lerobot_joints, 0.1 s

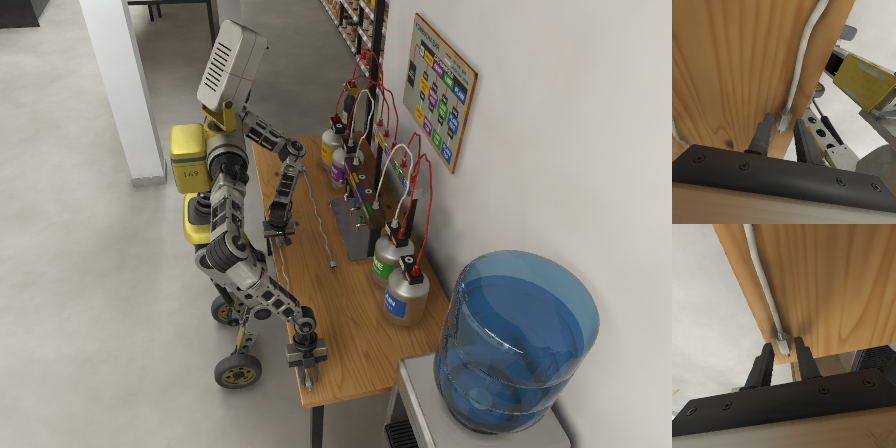R joints 62 98 -110 84 77 -39 -92, 204 -669 25, 0 -29 -96, 100 2 0, 29. L joints 58 -15 -108 90 66 -98 22, 198 -80 24, 0 29 -96, -100 -1 0, 29. Torso joints 434. Base. Camera 65 -1419 1321, 19 72 -67, 97 -22 4
{"right_j1.pos": 61.6, "right_j2.pos": 98.4, "right_j3.pos": -110.5, "right_j4.pos": 83.9, "right_j5.pos": 77.2, "right_j6.pos": -38.9, "right_j7.pos": -92.3, "right_grip.pos": 27, "left_j1.pos": 58.3, "left_j2.pos": -14.7, "left_j3.pos": -108.1, "left_j4.pos": 89.9, "left_j5.pos": 65.5, "left_j6.pos": -97.8, "left_j7.pos": 22.1, "left_grip.pos": 27, "t1.pos": 434.1, "forward.pos": 0.0, "left.pos": 0.0, "turn_left.pos": 0.0}

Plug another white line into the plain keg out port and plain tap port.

{"right_j1.pos": 60.8, "right_j2.pos": 97.0, "right_j3.pos": -111.5, "right_j4.pos": 82.6, "right_j5.pos": 77.4, "right_j6.pos": -37.2, "right_j7.pos": -91.5, "right_grip.pos": 27, "left_j1.pos": 57.5, "left_j2.pos": -14.7, "left_j3.pos": -109.0, "left_j4.pos": 88.9, "left_j5.pos": 64.6, "left_j6.pos": -96.8, "left_j7.pos": 21.7, "left_grip.pos": 27, "t1.pos": 434.2, "forward.pos": 0.1, "left.pos": 0.0, "turn_left.pos": 0.0}
